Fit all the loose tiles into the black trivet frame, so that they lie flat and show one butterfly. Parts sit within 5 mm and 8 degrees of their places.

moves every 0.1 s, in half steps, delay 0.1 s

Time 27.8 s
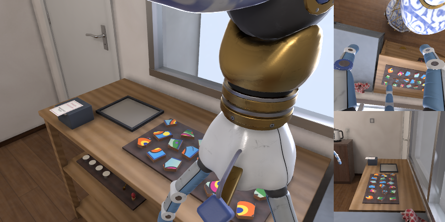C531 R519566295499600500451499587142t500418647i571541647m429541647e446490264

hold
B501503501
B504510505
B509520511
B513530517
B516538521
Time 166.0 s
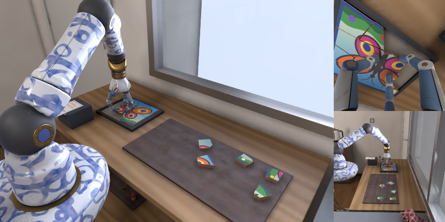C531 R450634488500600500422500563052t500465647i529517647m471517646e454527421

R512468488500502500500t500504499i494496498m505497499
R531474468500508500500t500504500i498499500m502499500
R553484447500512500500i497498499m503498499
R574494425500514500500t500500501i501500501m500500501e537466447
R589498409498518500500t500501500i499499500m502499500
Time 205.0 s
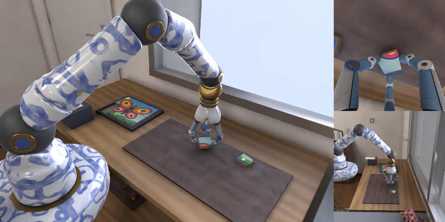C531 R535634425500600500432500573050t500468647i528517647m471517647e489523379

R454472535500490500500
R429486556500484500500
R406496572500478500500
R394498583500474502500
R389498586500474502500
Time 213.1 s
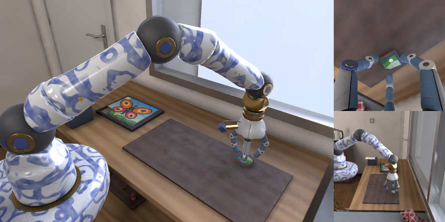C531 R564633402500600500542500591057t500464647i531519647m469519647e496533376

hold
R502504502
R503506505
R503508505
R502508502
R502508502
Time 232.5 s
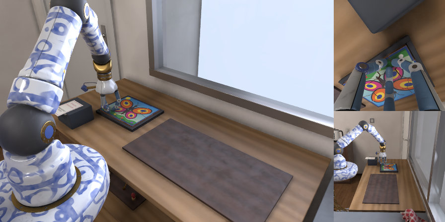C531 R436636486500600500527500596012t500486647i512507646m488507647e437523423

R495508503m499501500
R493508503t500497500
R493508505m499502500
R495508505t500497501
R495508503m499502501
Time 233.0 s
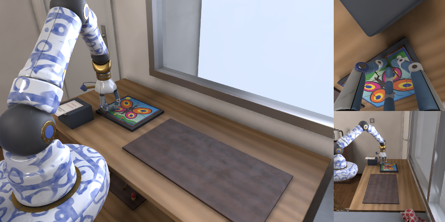C531 R434636487500600500527500596012t500485646i512507646m488506646e436524424

R495508503
R495508505i502501501
R495510505m499502501
R495510505t500499501
R493508505
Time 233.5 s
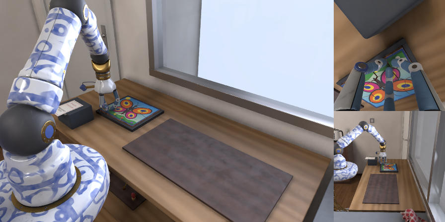C531 R434636488500600500527500596013t500485646i512507646m487507646e435524424

hold
R493510503
R493510505i502500501m501503501
Rt500499502
R493508505
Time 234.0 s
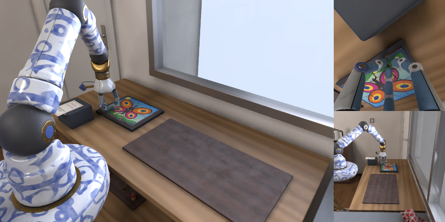C531 R433636489501600500527500596014t500485646i512507646m486506646e435525424

R493510507i502501501m502504501
R491510507i501501501m503504501
R489510508i500501500
R491508509i499500500
R491510507t500499500m506505499
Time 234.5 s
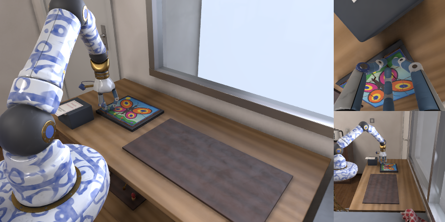C531 R432635489501600499527500596016t500485648i514508647m483504648e434525425

R491510507m507505499
R491508507m508506499
R491508507m510506499
R489508506m511507499
R489508508t500500499m513507498
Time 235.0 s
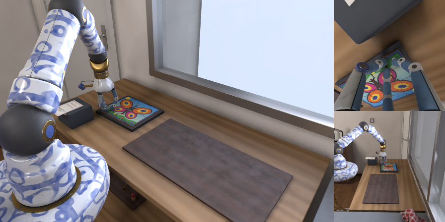C531 R432635490501600499528500596017t500485647i513507647m480503648e434526425

R489508508m515508497
Rm517509497
Rt500501500m518510496
Rm519511496
Rm520511495
R489508506m522512495
R489508508m523512494
R486508510m524513494
R484508510m525513493
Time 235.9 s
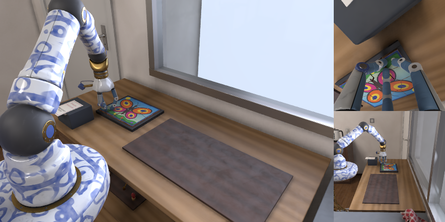C531 R432636490502600499528500596017t500486647i513507647m479502648e433526426

R484508510i500500499m526514492
R484508512m528514492
R482508513m529515491
Rm530515490
Ri500500501m532516490
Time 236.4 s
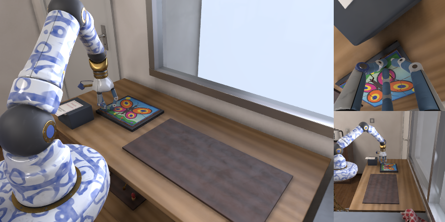C531 R431635491502600499528501596018t500486647i512507646m478501648e433526426

Rm534517489
Rm535517488
Rm536517487
Rm538518486
R482508513
R480508513m539517485
R479508515m540517484
R480508513m541517484
Rm542517483
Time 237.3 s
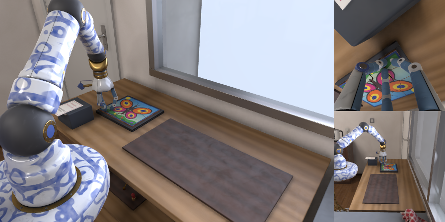C531 R431636491502600499528501596018t500486647i512507647m477500648e433527426

Ri501501500m543517483
Rm544516482
Rt500499500i502501500m544516481
R485508508i501500500m545515480
R487506506
R490504502m545514479
R490504500m545513479
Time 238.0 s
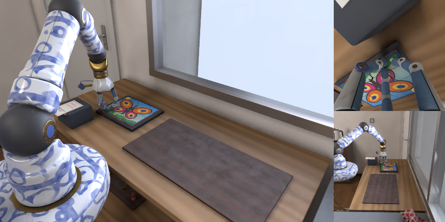C531 R431636491502600499528501596017t500486646i513507646m479499647e433527426

R492502501
R490500502m542511479
R489496504m540509478
R489490506m539509478
R487484508t500498501m538509477
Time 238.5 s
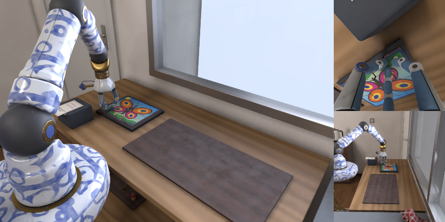C531 R433635489501600499528501596012t500486646i513507646m487504647e434525425

R485482508m537509478
R484482510t500499501
R484484510t500501500i499500500
R498486502m492498506
Ri493500498m483495511
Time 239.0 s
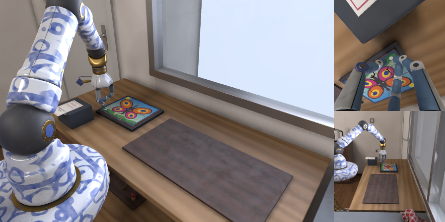C531 R431630490500600500527500596022t500485647i520506648m516514632e434523423

Rm479496512
Ri495501499m485497508
Rm486498506
Rm490498503
R502488500
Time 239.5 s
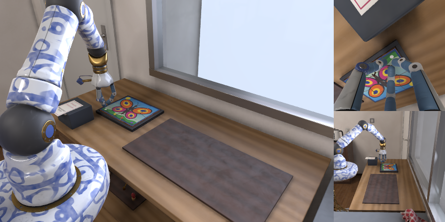C531 R431630490500600500527500596012t500486647i513508647m490508646e434522423

R502460500
R498430498t500495500i504502500m495502501
R495404495t500490500i509505500m491505501
R483404489498496500500t500485500i513507500m487507500
R467430477498492500500t500489500
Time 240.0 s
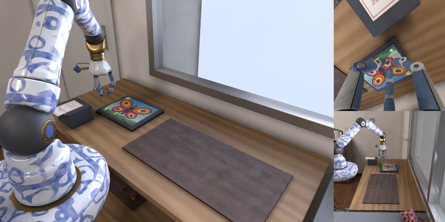C531 R430611489500600500526500597029t500477647i519511647m481511647e433514416

R453460464500488500500
R443484453500486500500
R441496452498486500500
R451500462498490500500
R468500473500494500500
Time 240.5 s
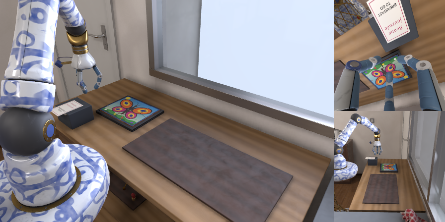C531 R417606479501600500516500599043t500471647i526515647m474515646e429507408

R484500485500496502500
hold
R500500500
hold
hold
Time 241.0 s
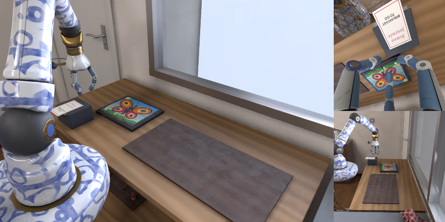C531 R414606476500600500514500599043t500471647i526515647m474515646e427506406

R500500500
hold
hold
hold
hold
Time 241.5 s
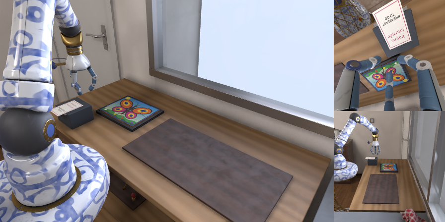C531 R414606476500600500514500599043t500471647i526515647m474515646e427506406

hold
hold
hold
hold
hold
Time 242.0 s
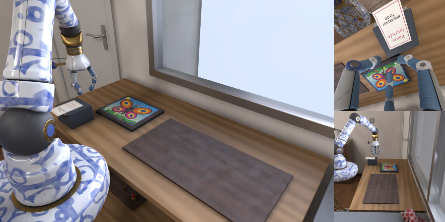C531 R414606476500600500514500599043t500471647i526515647m474515646e427506406

done
